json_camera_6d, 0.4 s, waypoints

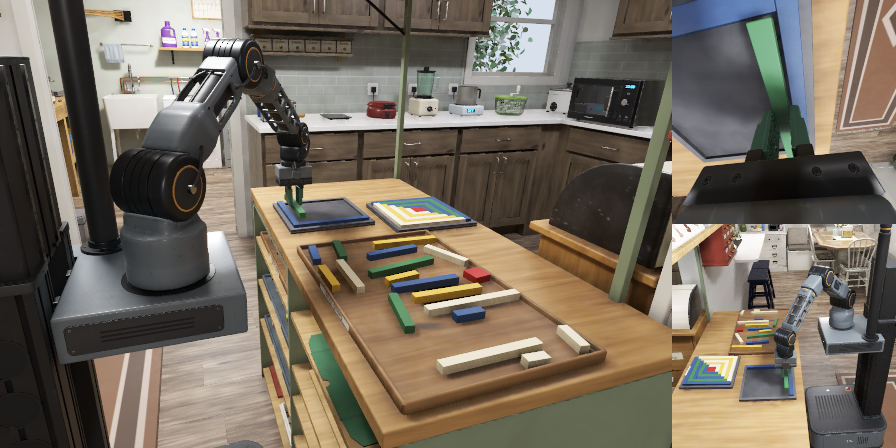R -121 -69 1262, -1 94 34, -94 10 -32, 17. Base. Camera 435, 2 -94 -35
{"arm": {"position": [-0.121, -0.069, 1.262], "rotation": [0.333, 0.327, -0.884, -0.943, 0.102, -0.317], "gripper": 0.017}, "base": [0.000, 0.000, 0.000]}

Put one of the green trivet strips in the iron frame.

{"arm": {"position": [-0.121, -0.062, 1.264], "rotation": [0.333, 0.326, -0.885, -0.943, 0.101, -0.318], "gripper": 0.000}, "base": [0.000, 0.000, 0.000]}
